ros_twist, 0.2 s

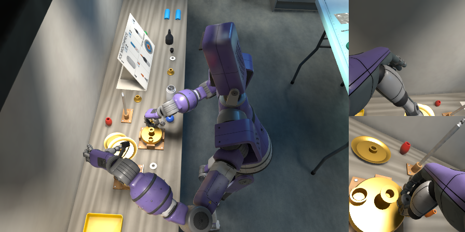R 391 -160 74, -1 1 -100, 92 -39 -1, 19, tips 15 28 124, 24 62 125, 6 62 125, -10 41 62. L 517 231 475, 7 -76 -64, -100 -9 0, 96, tips 15 12 123, 21 -106 124, 4 -106 125, -13 -107 122. Base. Camera 234 832 1522, 2 -59 -81, -100 -6 2

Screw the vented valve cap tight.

right_twist: {linear: {x: -0.003, y: 0.004, z: 0.001}, angular: {x: 0.00, y: -0.01, z: -1.63}}
right_gripper: {position: 0.004}
right_thumb: {thumb_x: 0.000, thumb_y: 0.000, thumb_z: 0.000}
right_index: {index_x: 0.000, index_y: 0.000, index_z: 0.000}
right_middle: {middle_x: 0.000, middle_y: 0.000, middle_z: 0.000}
right_ring: {ring_x: 0.000, ring_y: 0.000, ring_z: -0.009}
left_twist: {linear: {x: 0.000, y: 0.000, z: 0.000}, angular: {x: 0.00, y: 0.00, z: 0.00}}
left_gripper: {position: 0.096}
left_thumb: {thumb_x: 0.000, thumb_y: 0.000, thumb_z: 0.000}
left_index: {index_x: 0.000, index_y: 0.000, index_z: 0.000}
left_middle: {middle_x: 0.000, middle_y: 0.000, middle_z: 0.000}
left_ring: {ring_x: 0.000, ring_y: 0.000, ring_z: 0.000}
cmd_vel: {linear: {x: 0.000, y: 0.000}, angular: {z: 0.00}}
